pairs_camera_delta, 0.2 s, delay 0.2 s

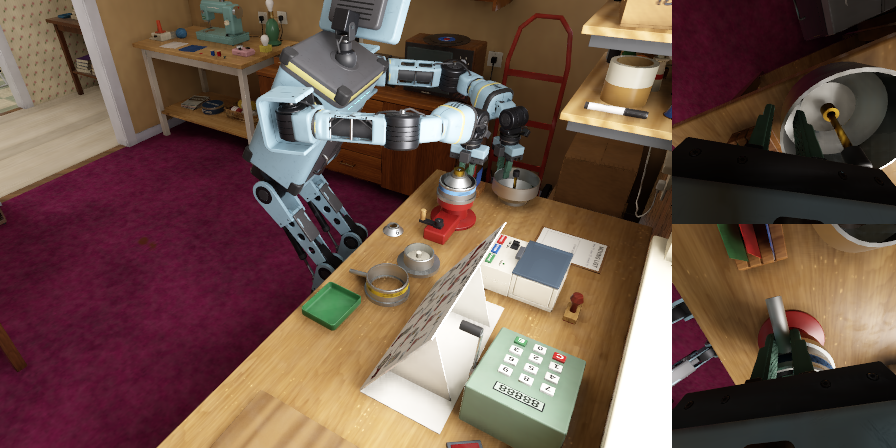R 430 -152 1583, 3 82 58, 83 30 -47, 17. L 597 -184 1704, 3 81 58, 35 54 -77, 26. Base. Camera 1687, -3 -81 -58

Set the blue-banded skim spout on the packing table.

R: position x=-2 y=-59 z=-43 rotation rx=-0.1 ry=+0.0 rz=-0.1 grip=-9 | L: position x=+0 y=+0 z=+0 | base forward=+0 left=+0 turn_left=+0.0
